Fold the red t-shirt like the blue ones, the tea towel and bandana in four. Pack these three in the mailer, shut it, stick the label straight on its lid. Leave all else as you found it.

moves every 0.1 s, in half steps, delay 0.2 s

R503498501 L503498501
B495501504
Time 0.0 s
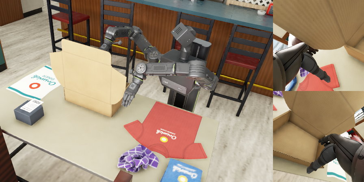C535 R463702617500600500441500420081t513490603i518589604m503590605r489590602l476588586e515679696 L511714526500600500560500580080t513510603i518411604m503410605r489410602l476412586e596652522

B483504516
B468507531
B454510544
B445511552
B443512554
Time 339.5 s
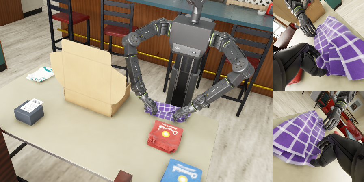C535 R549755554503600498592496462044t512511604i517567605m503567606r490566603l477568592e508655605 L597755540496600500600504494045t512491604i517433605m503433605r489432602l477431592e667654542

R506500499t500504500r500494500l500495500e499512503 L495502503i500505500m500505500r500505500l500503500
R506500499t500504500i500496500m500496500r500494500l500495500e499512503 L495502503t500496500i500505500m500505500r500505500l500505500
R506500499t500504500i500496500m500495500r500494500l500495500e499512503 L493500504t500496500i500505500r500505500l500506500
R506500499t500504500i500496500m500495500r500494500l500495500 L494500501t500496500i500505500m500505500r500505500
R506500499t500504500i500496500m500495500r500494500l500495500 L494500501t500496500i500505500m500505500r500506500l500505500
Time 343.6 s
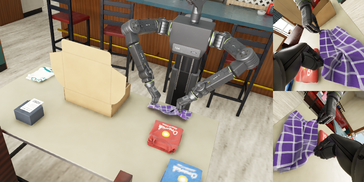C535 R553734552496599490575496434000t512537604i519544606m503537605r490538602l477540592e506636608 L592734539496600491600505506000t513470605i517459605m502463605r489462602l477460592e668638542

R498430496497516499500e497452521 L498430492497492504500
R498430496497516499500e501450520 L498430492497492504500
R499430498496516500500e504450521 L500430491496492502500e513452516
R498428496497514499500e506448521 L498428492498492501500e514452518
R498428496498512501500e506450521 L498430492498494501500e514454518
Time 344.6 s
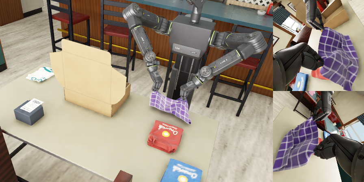C535 R552706550495599488562494422000t512537604i519544606m503537605r490538602l477540592e506615616 L592707534495599488599507516000t513470605i517459605m502463605r489462602l477460592e673617549

R499430494502506499500e515456521 L496430493504498500500e504458525
R499430494501504497500e500474527 L495430491e513470520
R499430494503504496500e478498531 L495430491503496501500e524490512
R498430496503504496500e464520534 L495430491502496499500e534510505
R498432496504504498500e460530532 L496430493504496498500e538522499
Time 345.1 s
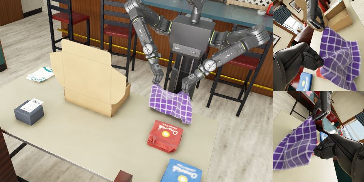C535 R551692548495599489560494420000t512537604i519544606m503537605r490538602l477540592e508606622 L591693532495599490598506517000t513470605i517459605m502463605r489462602l477460592e675609554

R498436496e464532525 L496434493e534528496
R497442495502502499500e471530517 L497442495e527528495
R498454496502502499500e479526511 L499454494503498501500e520524494
R499468498e485520505 L500468496e512520494
R500480500 L499482498
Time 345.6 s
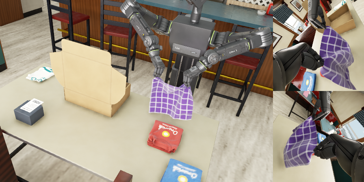C535 R551679547496600492558495418000t512537604i519544606m503537605r490538602l477540592e501610628 L590679530496600491598505520000t513470605i517459605m502463605r489462602l477460592e683612554

hold
L501496502500500500500
hold
hold
hold
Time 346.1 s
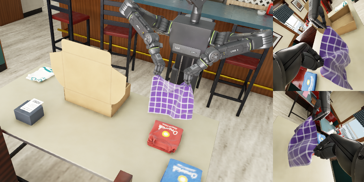C535 R551677547496600492557496418000t512537604i519544606m503537605r490538602l477540592e500612629 L590677529496600492598505520000t513470605i517459605m502463605r489462602l477460592e684614554

hold
hold
hold
hold
hold
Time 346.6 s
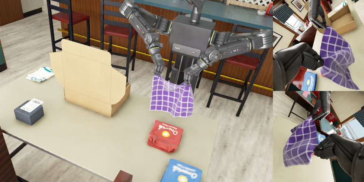C535 R551677547496600492557496418000t512537604i519544606m503537605r490538602l477540592e500612629 L590677529496600492598505520000t513470605i517459605m502463605r489462602l477460592e684614554

hold
hold
hold
hold
hold
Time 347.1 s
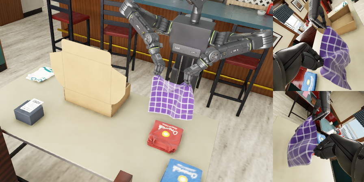C535 R551677547496600492557496418000t512537604i519544606m503537605r490538602l477540592e500612629 L590677529496600492598505520000t513470605i517459605m502463605r489462602l477460592e684614554

hold
hold
hold
hold
hold
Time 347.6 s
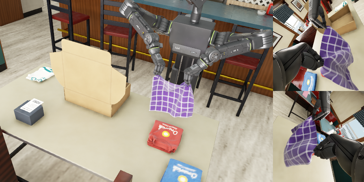C535 R551677547496600492557496418000t512537604i519544606m503537605r490538602l477540592e500612629 L590677529496600492598505520000t513470605i517459605m502463605r489462602l477460592e684614554

hold
hold
hold
hold
hold
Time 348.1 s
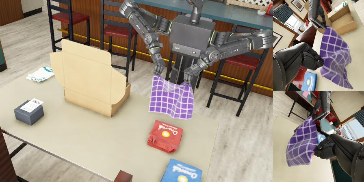C535 R551677547496600492557496418000t512537604i519544606m503537605r490538602l477540592e500612629 L590677529496600492598505520000t513470605i517459605m502463605r489462602l477460592e684614554

hold
hold
hold
hold
hold
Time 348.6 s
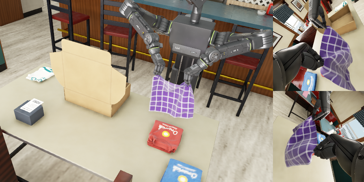C535 R551677547496600492557496418000t512537604i519544606m503537605r490538602l477540592e500612629 L590677529496600492598505520000t513470605i517459605m502463605r489462602l477460592e684614554

hold
hold
hold
hold
hold
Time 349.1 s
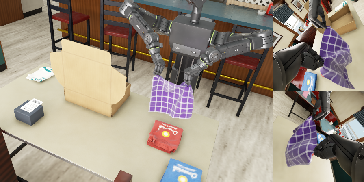C535 R551677547496600492557496418000t512537604i519544606m503537605r490538602l477540592e500612629 L590677529496600492598505520000t513470605i517459605m502463605r489462602l477460592e684614554

hold
hold
hold
hold
hold
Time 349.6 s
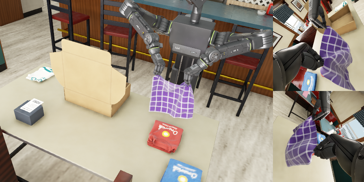C535 R551677547496600492557496418000t512537604i519544606m503537605r490538602l477540592e500612629 L590677529496600492598505520000t513470605i517459605m502463605r489462602l477460592e684614554

hold
hold
R497500499 L497498499
R493500495 L495498494e494514492
R486500485 L488500486e490524485
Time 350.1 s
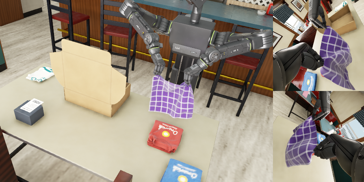C535 R551677547496600492557496418000t512537604i519544606m503537605r490538602l477540592e500612629 L590677529496600492598505520000t513470605i517459605m502463605r489462602l477460592e684614554

R479502477 L483502475
R470506468500502500500 L476502465
R466512464 L471504461
R464518464 L471508461
R468526469 L475514468
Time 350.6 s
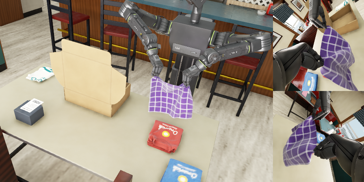C535 R546678541496600492557496418000t512537604i519544606m503537605r490538602l477540592e499615627 L586677524496600492598505520000t513470605i517459605m502463605r489462602l477460592e681618551

R480538483497500499500 L486524480498500501500
R493546499 L495536498496500502500
R502548513496500502500 L505546513
R509548522496500502500e491522500 L509550522496500502500
R513546529496500502500e487528505 L515550529496500502500e509522495
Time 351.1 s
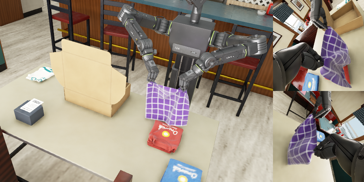C535 R542684538497600492557495418000t512537604i519544606m503537605r490538602l477540592e498620624 L583682520496600492598505520000t513470605i517459605m502463605r489462602l477460592e677620549

R515546535496500502500e482534509 L515548535e513524495
R518542540e485528510 L516544541496500502500e521530496
R520538544496500502500e484528513 L518538545e523532497
R521534545e483532515 L519534546e524532499
R522534547 L519534546498500501500e520528499
